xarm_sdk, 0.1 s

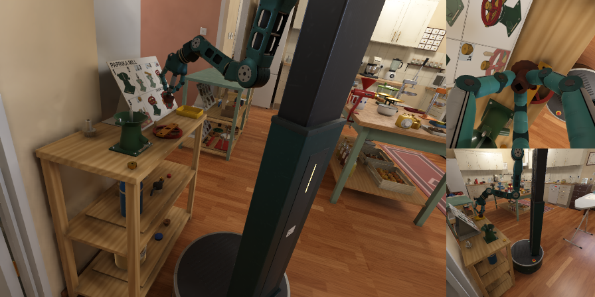R 507 72 177, 30 8 -95, -83 -46 -30, 16, tips 0 -17 151, 15 9 151, -13 8 151. Base. Camera -400 632 438, 62 -66 -43, -67 -73 15
arm.set_servo_cartesian([506.7, 72.5, 177.3, -162.4, -4.3, -62.5])
arm.set_gripper_position(93)
arm.move_thumb(0.0, -16.6, 151.0)
arm.move_index(14.8, 8.5, 151.0)
arm.move_middle(-13.4, 7.8, 150.9)
base.move(0.0, 0.0, 0.0)

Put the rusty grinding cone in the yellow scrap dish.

arm.set_servo_cartesian([532.3, 26.5, 165.3, -162.4, -4.1, -69.0])
arm.set_gripper_position(8)
arm.move_thumb(0.0, 1.3, 141.3)
arm.move_index(-6.5, -4.9, 136.7)
arm.move_middle(7.6, -6.2, 136.8)
base.move(0.1, 0.0, 0.0)
